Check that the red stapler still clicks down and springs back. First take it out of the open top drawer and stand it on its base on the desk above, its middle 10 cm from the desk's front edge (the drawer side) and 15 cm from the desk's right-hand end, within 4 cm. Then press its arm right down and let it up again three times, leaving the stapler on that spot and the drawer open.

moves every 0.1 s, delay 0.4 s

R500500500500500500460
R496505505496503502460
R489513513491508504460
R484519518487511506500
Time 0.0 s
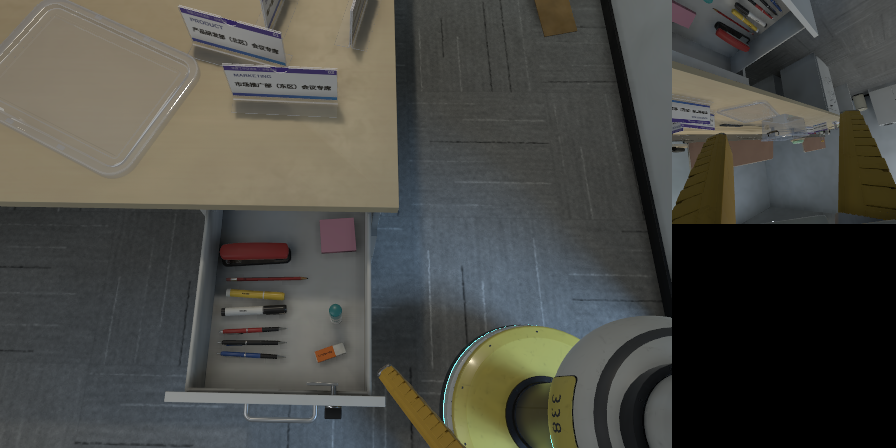C570 R502637243428552547446501416111e622537243

R483520519486512506460
R484520520486512506474
R484520519487512506500
R484520518487512506500
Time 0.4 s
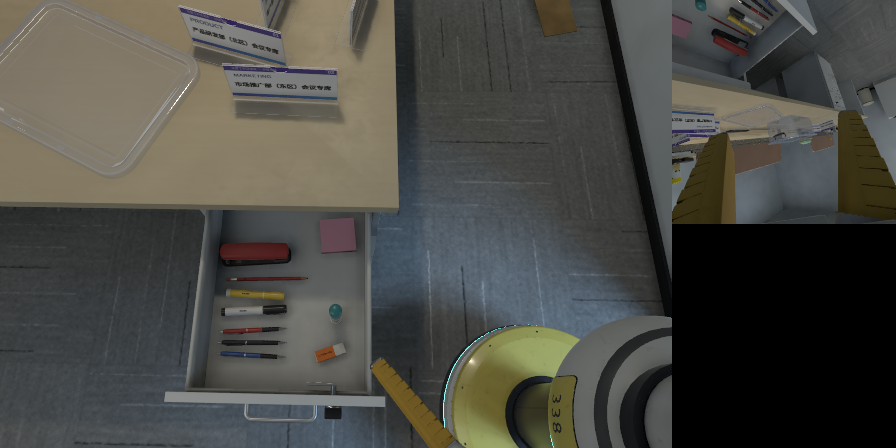C570 R499641247429553547440491420099e618537241

R484520518486511506500
R484520519486511506500
R485520520486512507500
R484520519486512506500
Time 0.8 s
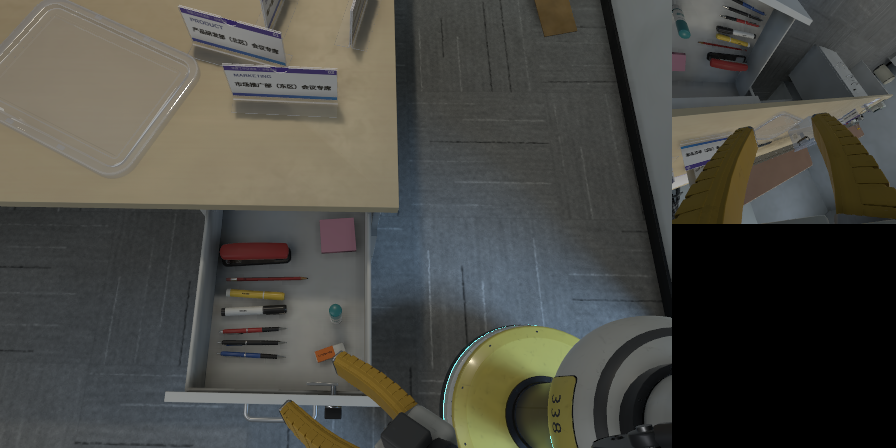C570 R492650255432556548429469436062e603538238

R485520518486512506500
R485521519487512506500
R485521519487512506500
R485521518486511506500
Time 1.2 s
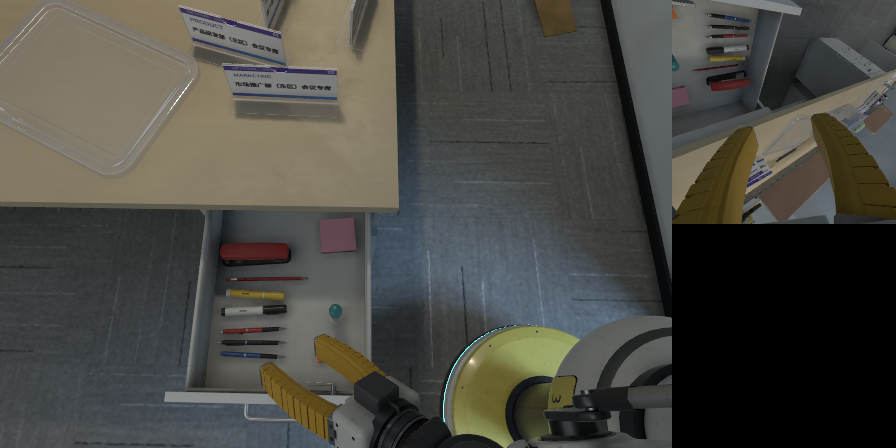C570 R486658263434558548425452454062e588541238

R486520518486511506500
R485521519486512506500
R485522519486512506500
R486522518486512507500
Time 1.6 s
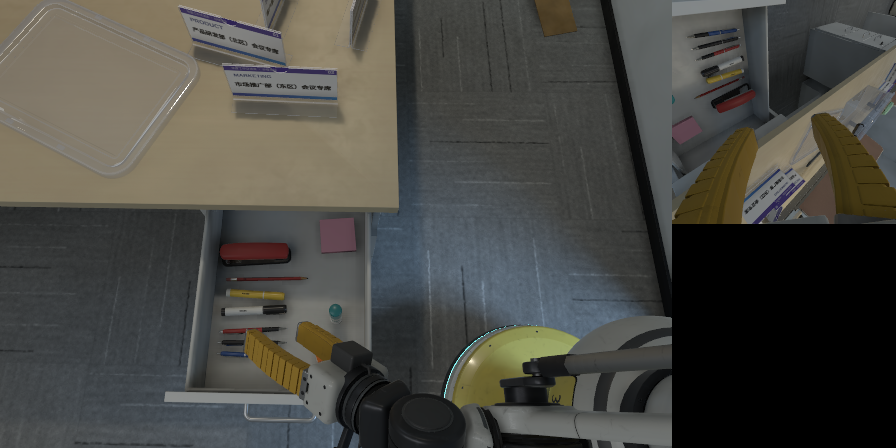C570 R478668272437562547425437483062e575546241

R486522519486512507500
R487522518487511506500
R487522518486511506500
R486523518486512506500
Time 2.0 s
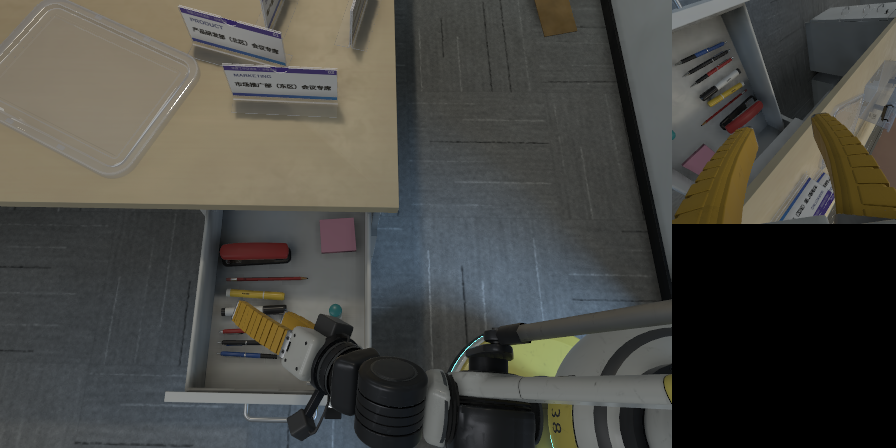C570 R472677280439565544431428510062e565552245

R487523518487511506500
R488523517487511506500
R488523518486512506500
R489524518486512506500
